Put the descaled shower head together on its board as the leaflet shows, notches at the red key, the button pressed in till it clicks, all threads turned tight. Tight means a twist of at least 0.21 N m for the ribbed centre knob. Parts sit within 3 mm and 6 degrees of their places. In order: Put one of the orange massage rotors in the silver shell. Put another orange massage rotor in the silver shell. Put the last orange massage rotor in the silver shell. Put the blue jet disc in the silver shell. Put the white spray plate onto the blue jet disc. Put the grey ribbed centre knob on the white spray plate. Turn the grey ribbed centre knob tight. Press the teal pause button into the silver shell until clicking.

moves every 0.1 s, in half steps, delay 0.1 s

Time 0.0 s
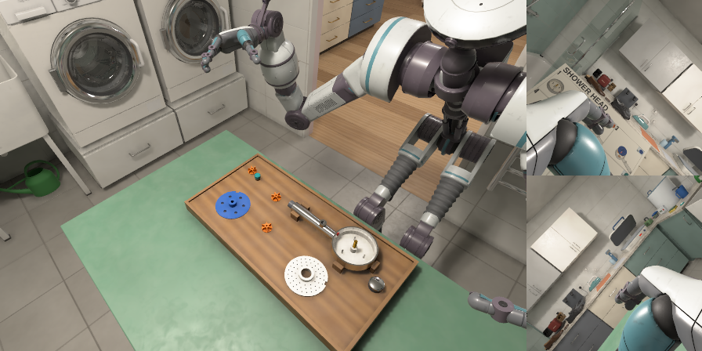C546 R472605465504516401400500496119t521486652i530630654m506630655e533705542 L563608276406519527529508595119t521513652i530370654m506370654e668701321

hold
Ri499500500m500498500
Ri497500500m500476498
Ri494500500m501446482
Ri493500499m502435454
Rm502454449
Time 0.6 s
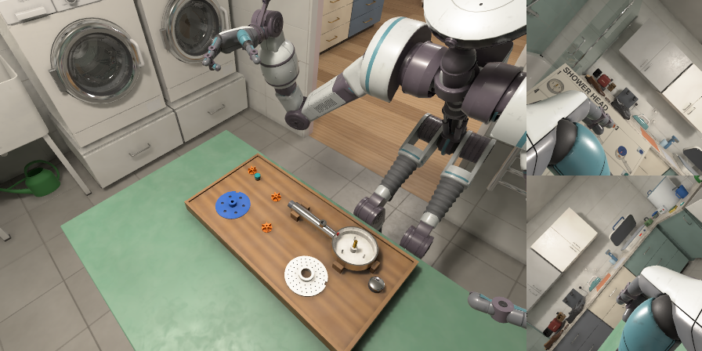C546 R472605465504516401400500496101t521486652i525629653m506586643e533705542 L563608276406519527529508595119t521513652i530370654m506370654e668701321

Rm502481465
hold
Rm500499492
Ri499499500
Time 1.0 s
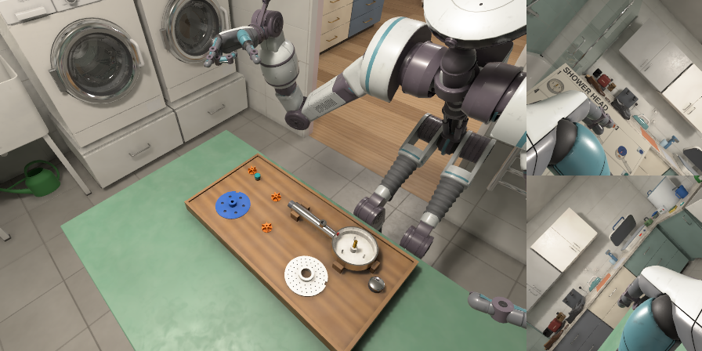C546 R472605465504516401400500496083t521486652i522626654m508554598e533705542 L563608276406519527529508595119t521513652i530370654m506370654e668701321

Rt500503501i500496501
R501500498t500507501i500494500
Rt500510501i500493499
Rt500510501i500493499
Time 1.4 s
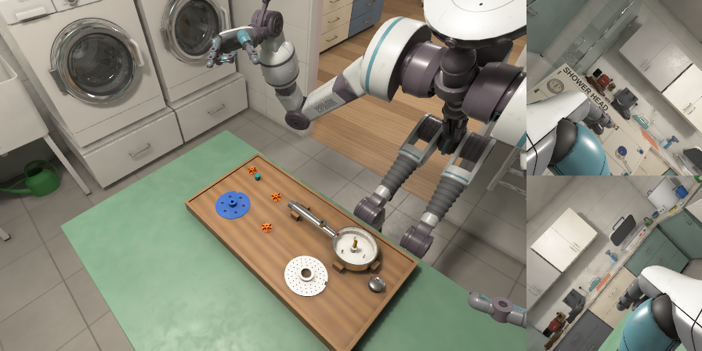C546 R472605465504516401400500496074t522492653i522618656m508554593e533705542 L563608276406519527529508595119t521513652i530370654m506370654e668701321

Rt500510500i500492499
Rt500510500i500491500
Rt500510500i500490500
Rt500510500i500490500
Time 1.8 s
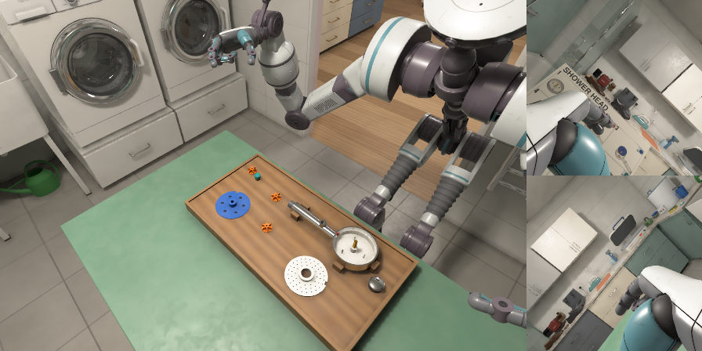C546 R472605465504516401400500496055t522505653i522606655m508554593e533705542 L563608276406519527529508595119t521513652i530370654m506370654e668701321

Rt500510500i500490500
R500502500502498501500t500510500i500495500
R498502501504498501500t500510500i500495500
R498500501505500504500t500500499e499490516
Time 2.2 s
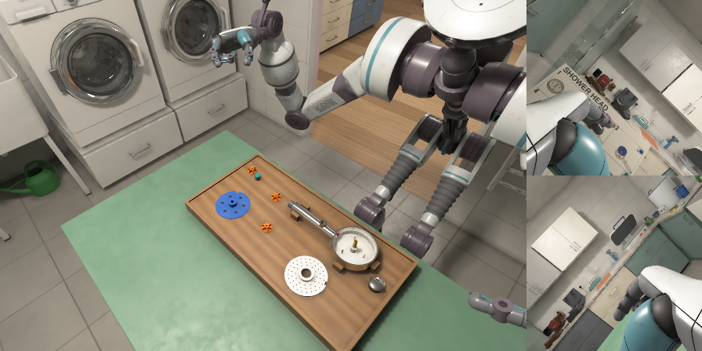C546 R472605465505517402400500495038t522517654i522596655m508554593e533705542 L563608276406519527529508595119t521513652i530370654m506370654e668701321

R497498503507500504500t500507499i501487499m500500497e501484523
R497498503510500507500t500501500i500498500m501500500e501478530
R494498505512498508500t500504500m500500501e498474533
R493500504514498509500e499470537
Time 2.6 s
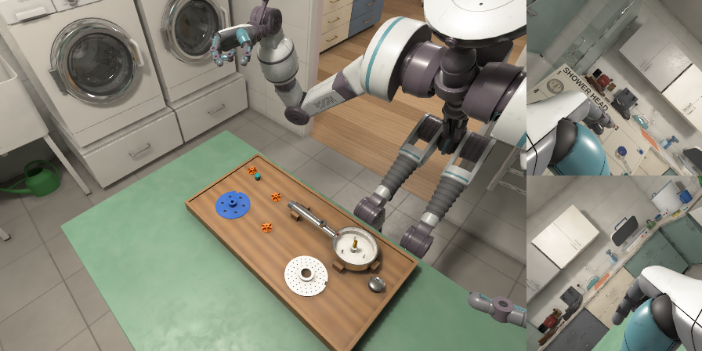C546 R472605466504523403400496495029t522522653i522590654m509554592e532702546 L563608276406519527529508595119t521513652i530370654m506370654e668701321

R493498504516498509500e498464541
R493496502518498510500e497458545
R493496502519496512500e496452549
R492494500521496513500e493446550
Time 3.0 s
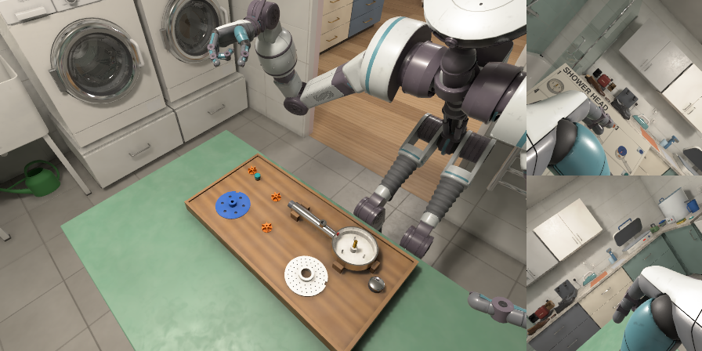C546 R470605466504535406401490492029t521523653i522592655m508554593e532695554 L563608276406519527529508595119t521513652i530370654m506370654e669701321

R490494497523494513500e491440550
R489492495524492516500e489432549
R490492491526492516500e488428546
R490492486526490516500e487422544
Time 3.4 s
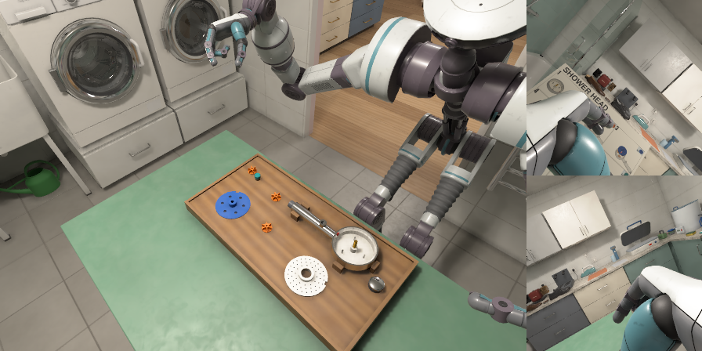C546 R468604466504551414403482484029t521523653i522592655m508554593e530682565 L563608276406519527529508595119t521513652i530370654m506370654e668701321

R489490480528488517500e481416540
R491492476528486517500e479410535
R490492472528486517500e478412531
R490492465528484519500e476408524
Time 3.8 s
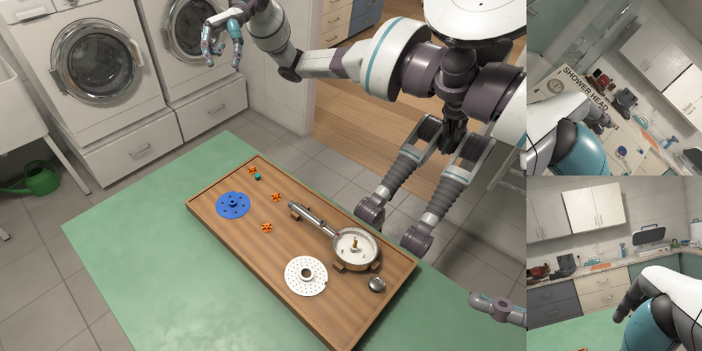C546 R466603462505568427408475471029t521523653i522592655m508554593e527665573 L563608276406519527529508595119t521513652i530370654m506370654e668701321

R489492459530482520500e467404513
R492496451530480518500e463402505
R494500444528478517500e461404497
R493502439528476517500e459408490
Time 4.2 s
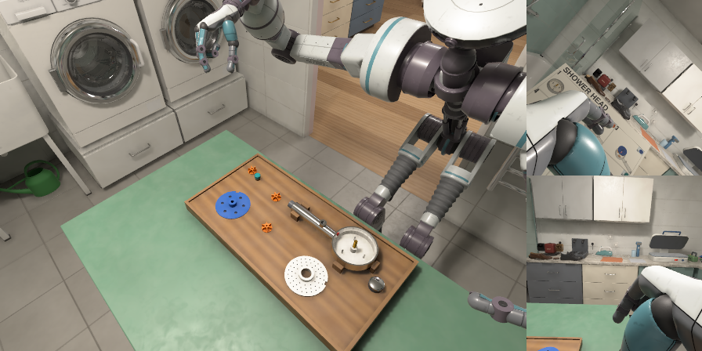C546 R464603454504582443416472453029t521523653i522592655m508554593e520645576 L563608276406519527529508595119t521513652i530370654m506370654e668701321

R495506434528474517500e456406480
R499508429526472516500e456408474
R501514423524470516500
R504518420523470515500
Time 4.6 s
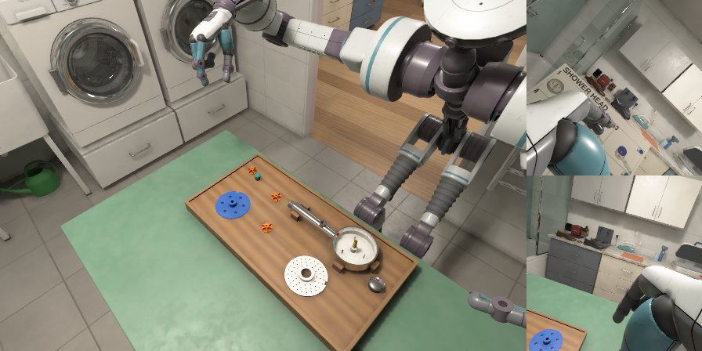C546 R463605440503592462431474433029t521523653i522592655m508554593e511626573 L563608276406519527529508596119t521513652i530370654m506370654e668701321

R507524416521468513500
R510528413519468512500
R512532412518468510500e448444436
R516536413518468510500e450458432
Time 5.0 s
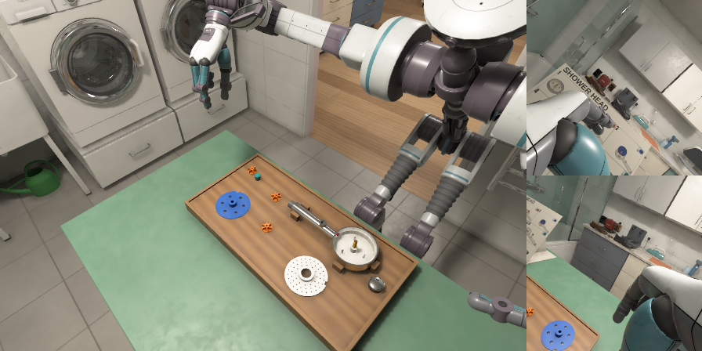C546 R465610423501597477451481415029t521523653i522592655m508554593e501610563 L563608276406519527529508596119t521513652i530370654m506370654e669701322

R522542408516466509500e448464423
R525544405514466509500e451464420
R526544414511468505500e458478426
R531546420509468505500e461482423
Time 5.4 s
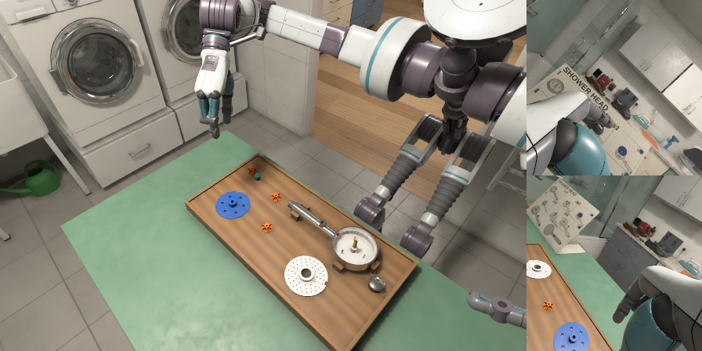C546 R469619405499599489473489404029t521523653i522592655m508554593e491602547 L563608275406519527529508596119t521513652i530370654m506370654e668701321

R532548424508470502500e464490426
R533544426508472502500e467496431
R534546431506474502500e470500432
R534544435504476501500e474504435
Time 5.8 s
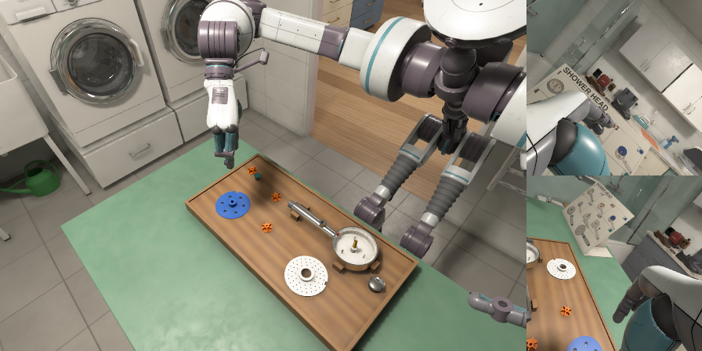C546 R476629390499600495494495400029t521523653i522592655m508554593e483599532 L563608276406519527529508596119t521513652i530370654m506370654e668701321

R535542442504476501500e477506439
R535540448502478501500e480508442
R533538454502480501500e484510451
R529532459501484498500e486510456
